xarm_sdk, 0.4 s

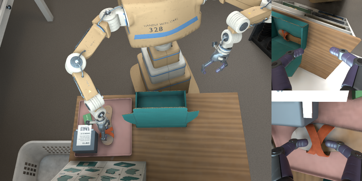R 467 -489 757, 20 -6 -98, -94 28 -21, 37, tips 0 -27 130, 0 27 131. L 389 134 955, 16 -34 -93, 3 94 -34, 58, tips 0 37 136, 0 -38 138. Base. Camera 938 -287 2155, -43 2 -90, 27 96 -11
right.set_servo_cartesian([467.1, -488.7, 756.8, -168.0, -0.3, -106.5])
right.set_gripper_position(249)
right.move_thumb(0.0, -26.9, 130.0)
right.move_index(0.0, 26.6, 130.6)
left.set_servo_cartesian([389.3, 134.3, 955.1, -160.0, 9.4, -178.5])
left.set_gripper_position(394)
left.move_thumb(0.0, 37.5, 136.3)
left.move_index(0.0, -37.6, 137.5)
base.move(0.0, 0.0, 0.0)

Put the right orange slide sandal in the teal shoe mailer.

right.set_servo_cartesian([467.3, -488.5, 755.9, -168.0, -0.3, -106.5])
right.set_gripper_position(156)
right.move_thumb(0.0, -21.2, 130.1)
right.move_index(0.0, 17.9, 130.5)
left.set_gripper_position(393)
left.move_thumb(0.0, 36.8, 136.2)
left.move_index(0.0, -37.3, 137.5)
base.move(0.0, -0.2, 0.0)
